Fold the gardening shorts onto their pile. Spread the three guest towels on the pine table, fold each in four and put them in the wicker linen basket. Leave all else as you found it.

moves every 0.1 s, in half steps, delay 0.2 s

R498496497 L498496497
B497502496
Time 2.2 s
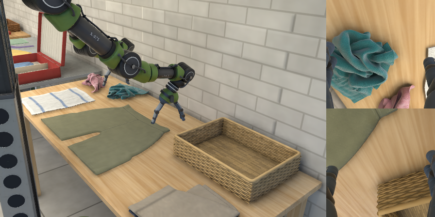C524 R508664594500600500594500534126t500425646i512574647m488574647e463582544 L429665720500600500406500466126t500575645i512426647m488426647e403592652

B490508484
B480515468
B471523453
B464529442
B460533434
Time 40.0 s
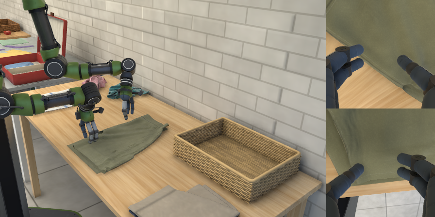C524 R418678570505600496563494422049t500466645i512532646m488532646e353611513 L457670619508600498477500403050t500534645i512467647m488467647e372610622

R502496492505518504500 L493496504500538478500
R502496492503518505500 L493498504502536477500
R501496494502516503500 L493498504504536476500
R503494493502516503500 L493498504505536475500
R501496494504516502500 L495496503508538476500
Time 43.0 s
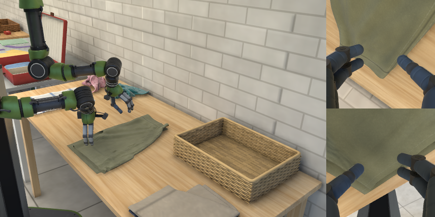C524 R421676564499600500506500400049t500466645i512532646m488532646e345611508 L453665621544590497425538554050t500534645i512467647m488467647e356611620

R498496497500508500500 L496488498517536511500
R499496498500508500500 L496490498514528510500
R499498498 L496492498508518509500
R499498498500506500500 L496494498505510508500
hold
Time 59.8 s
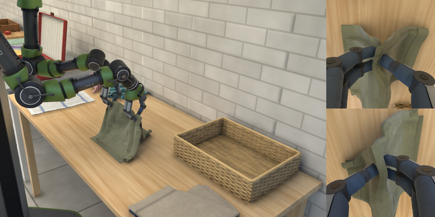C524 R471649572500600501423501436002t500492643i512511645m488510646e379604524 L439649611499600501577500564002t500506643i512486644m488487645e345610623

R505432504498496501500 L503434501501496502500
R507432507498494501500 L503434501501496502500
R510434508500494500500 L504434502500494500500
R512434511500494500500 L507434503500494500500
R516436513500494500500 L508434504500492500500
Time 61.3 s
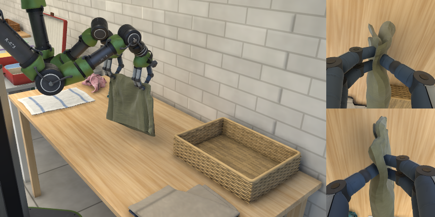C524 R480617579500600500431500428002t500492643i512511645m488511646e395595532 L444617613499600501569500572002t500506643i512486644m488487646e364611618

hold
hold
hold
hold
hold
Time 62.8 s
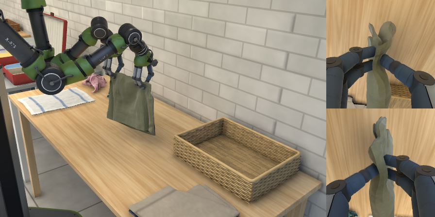C524 R480617579500600500431500428002t500492643i512511645m488511646e395595532 L444617613500600500569500572002t500506643i512486644m488487646e364611618

hold
hold
hold
hold
hold
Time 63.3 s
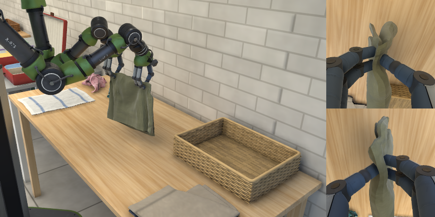C524 R480617579500600500431500428002t500492643i512511645m488511646e395595532 L444617613500600500569500572002t500506643i512486644m488487646e364611618

hold
hold
hold
hold
hold
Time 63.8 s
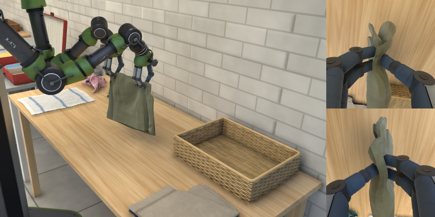C524 R480617579500600500431500428002t500492643i512511645m488511646e395595532 L444617613500600500569500572002t500506643i512486644m488487646e364611618

hold
hold
B500498502
B500494504
B500489507
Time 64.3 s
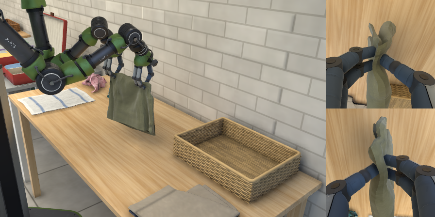C524 R480617579500600500431500428002t500492643i512511645m488511646e395595532 L444617613500600500569500572002t500506643i512486644m488487646e364611618

B500484509
B500480512
B500476515
B500472518
B500467520
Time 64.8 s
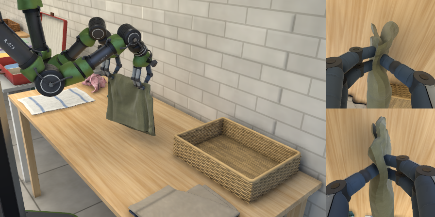C524 R479617575500600500434500425002t500492643i512511645m488511646e396595525 L441617609500600500566500575002t500506643i512486644m488487646e361611610

B500464522
Rt500520489 B500460525
B500457527
B501453530
B501449532
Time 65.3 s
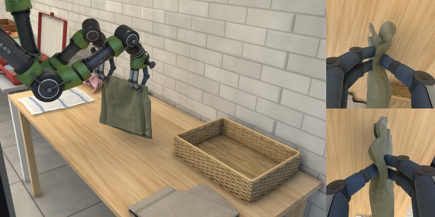C524 R476617568500600500441500419002t500492643i512511645m488511646e398595511 L435617598500600500559500581002t500506643i512486644m488487646e356611592

B501446534
B501443535
B501440537
B501438539
B502436540
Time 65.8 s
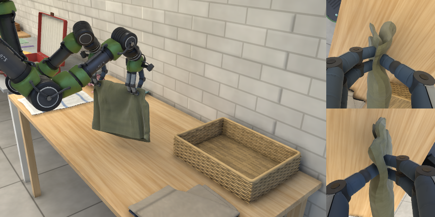C524 R473617558500600500450500413002t500492643i512511645m488511646e402595495 L430617583500600500550500587002t500506643i512486644m488487646e352611571

B502433542
B502431543
B502429544
B502427545
Ri500482492 B502426546
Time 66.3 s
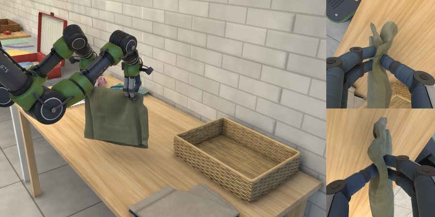C524 R472617543500600500466500406002t500492643i512511645m488510646e413595466 L425617560500600500534500594002t500506643i512486644m488487646e350611532

B502426547
B502425547
B502424548
B502423548
B502423548
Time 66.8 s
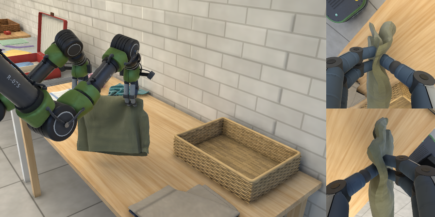C524 R473617527500600500483500401001t500492643i512511645m488510646e429595442 L423617536500600500517500599002t500506643i512487644m488487646e355611495

B503424548
B503425547
B502425547
B502426546
B502427546
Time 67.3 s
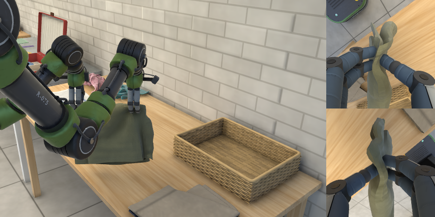C524 R477617512500600500501500400001t500492643i512510645m488510646e449595420 L427617512500600500499500600002t500506643i512487644m488487646e366611459

B502428545
B502430544
B502432542
Rt500520489 B501435541
B501437539
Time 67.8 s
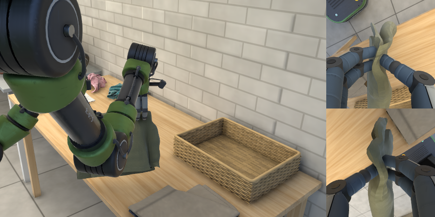C524 R483616498500600501518501402001t500492643i512510645m488510646e471595403 L434617490500600500482500598002t500506643i512487644m488487646e383611428

B501439538
B501442536
B501445535
B501448532
B501451530
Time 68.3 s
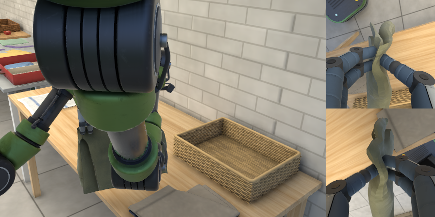C524 R490616488500600501531501405000t500492642i512510645m488510646e491595392 L442617472500600500469500595002t500506642i512487644m488487646e400611404

B501455528
B500459526
B500463524
B500466521
B500470519
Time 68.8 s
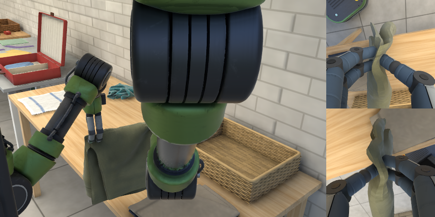C524 R496617481500600501540501408000t500493642i512510645m488510646e504595386 L449617462500600500460500592002t500506642i512487644m488487646e413611391

B500474516
B500479513
B500483511
B500487508
B500491505
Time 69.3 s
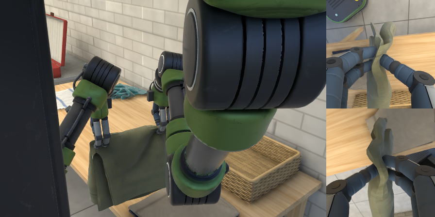C524 R500617477500600501546501411000t500493642i512510645m488510646e516595382 L455617454499600500454500589002t500506642i512487644m488487646e424611380

hold
hold
hold
hold
hold
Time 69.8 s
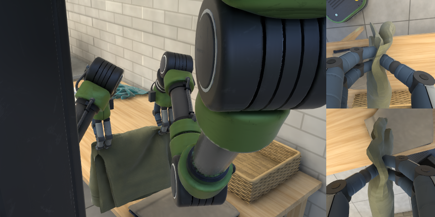C524 R500617477500600501547501412000t500493642i512510645m488510646e517595382 L456617453500600500453500588002t500506642i512487644m488487646e426611379

hold
R502496496
hold
hold
hold
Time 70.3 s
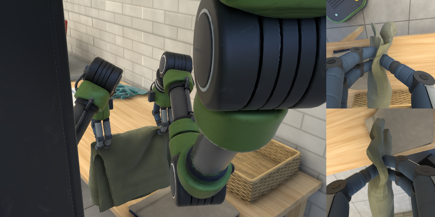C524 R500617477500600501547501412000t500493642i512510645m488510646e517595382 L456617453500600500453500588002t500506642i512487644m488487646e426611379

hold
hold
hold
hold
hold
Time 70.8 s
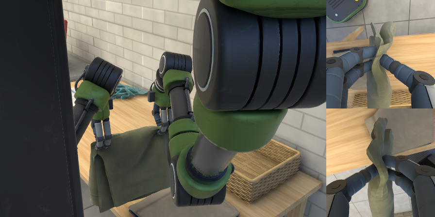C524 R500617477500600500547500412000t500493642i512510645m488510646e517595382 L455617453500600500453500588002t500506642i512487644m488487646e426611379

hold
hold
hold
hold
hold
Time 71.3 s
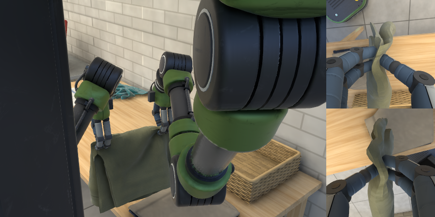C524 R500617477500600500547500412000t500493642i512510645m488510646e517595382 L455617453500600500453500588002t500506642i512487644m488487646e426611379

hold
hold
hold
hold
hold
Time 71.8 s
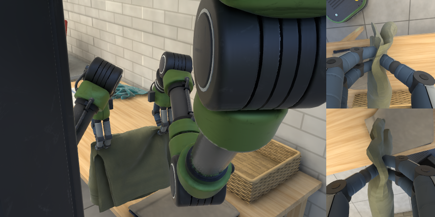C524 R500617477500600500547500412000t500493642i512510645m488510646e517595382 L455617453500600500453500588002t500506642i512487644m488487646e426611379

hold
hold
hold
hold
hold
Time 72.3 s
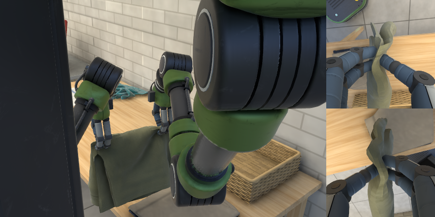C524 R500617477500600500547500412000t500493642i512510645m488510646e517595382 L455617453500600500453500588002t500506642i512487644m488487646e426611379

hold
hold
hold
hold
L501496497
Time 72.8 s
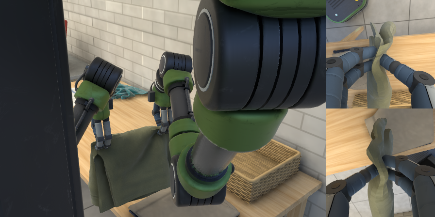C524 R500617477500600500547500412000t500493642i512510645m488510646e517595382 L455617453500600500453500588002t500506642i512487644m488487646e426611379

R503496505 L502496503
R504496514 L507496510
R507496522502498499500 L508496516502498499500
R508496526 L511496521
R508496531501496502500 L513496523503496501500
R509496532501496502500 L514496525501496502500
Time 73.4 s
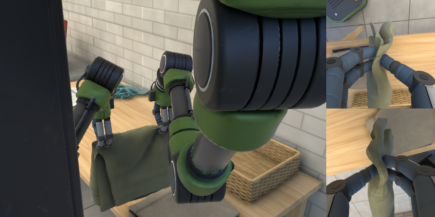C524 R501617479500600501547500412000t500493642i512510645m488510646e517593384 L456617456500600500453500588002t500506642i512487644m488487646e427611381

R511496536501496502500 L516498525501496502500
R512496537503496501500 L518496527501496502500
R516498540503496501500 L520498527503496501500
R516498540502494503500 L521498529504494502500
R519500540504494502500 L526500528504494502500
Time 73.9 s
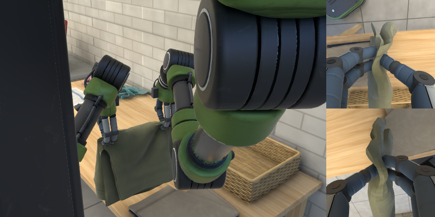C524 R503617487499600501550501413000t500493642i512510645m488510646e519588390 L459617462499600501450499587002t500506642i512487644m488487646e431610387

R521500539505494504500 L528500527504494502500
R522502538507494503500 L529502526505494504500
R525502534508494504500 L530502524507494503500
R525502531508492504500 L530502524508492504500
R528504527508492504500 L528504520509492503500
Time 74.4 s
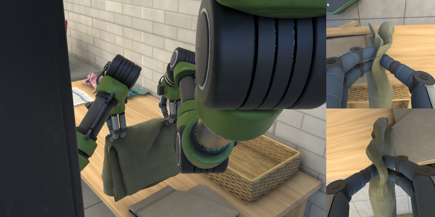C524 R506618496498600503553504415000t500493642i512510645m488510646e520584395 L464618468497600503447496585002t500506642i512487644m488487646e434609391

R528508525508492504500 L531508518509490503500
R529512519511492505500 L533514514509490503500
R533522514511494505500 L536522507509492506500
R536532507511494505500 L539532501509494506500
R537540502511496505500 L541538493510496508500
